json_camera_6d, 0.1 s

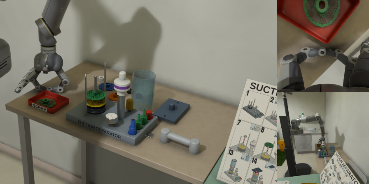R -369 -5 1620, -9 88 47, -100 -8 -6, 21, tips 0 -25 157, 30 120 161, 0 19 160, -30 119 162. Base. Camera 782, 6 -88 -47
{"arm": {"position": [-0.369, -0.005, 1.620], "rotation": [0.016, 0.471, -0.882, -0.995, -0.075, -0.059], "gripper": 0.021, "thumb": [0.000, -0.025, 0.157], "index": [0.030, 0.120, 0.161], "middle": [0.000, 0.019, 0.160], "ring": [-0.030, 0.119, 0.162]}, "base": [0.000, 0.000, 0.000]}

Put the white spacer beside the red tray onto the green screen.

{"arm": {"position": [-0.369, -0.004, 1.620], "rotation": [0.016, 0.471, -0.882, -0.995, -0.076, -0.059], "gripper": 0.018, "thumb": [0.000, -0.024, 0.157], "index": [0.030, 0.114, 0.165], "middle": [0.000, 0.017, 0.159], "ring": [-0.030, 0.114, 0.165]}, "base": [0.000, 0.000, 0.000]}
